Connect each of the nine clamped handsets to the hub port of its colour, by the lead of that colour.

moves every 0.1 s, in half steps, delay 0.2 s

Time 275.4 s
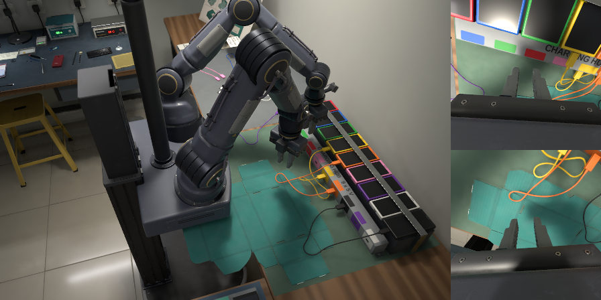C545 R544719456500600499578499437026e519597420 L571719499502600501547500412022e511611520

R435508602500456500500 L442498605501482502500
R436508604502456499500 L442498605501482502500
R436508604501456502500 L443496602500484500500
R436508604501456502500 L443496602500484500500
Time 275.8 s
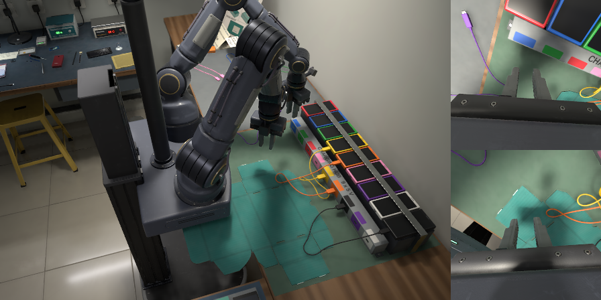C545 R532720476500600499592499462026e519599431 L561719519501600500558500418022e504607528

R435510602502458499500 L441498603501484502500
R435510602502456499500 L440498606501482502500
R435510605500456500500 L442498605500482500500
R436510604501456502500 L443498602500482500500
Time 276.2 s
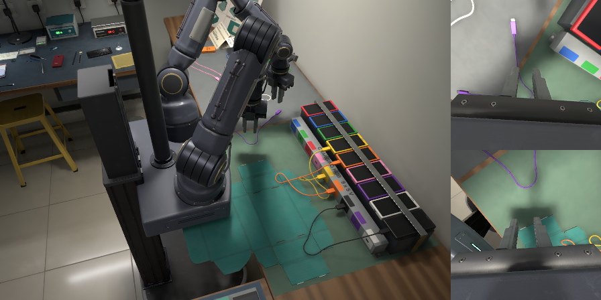C545 R519722498500600499600500492026e518604447 L549719541501600500567500426022e494604538

R437512601503456501500 L444498597501486502500
R437514601503456501500 L448496592501490502500
R439516600502458499500 L459496571
R439516600500460500500 L472498550
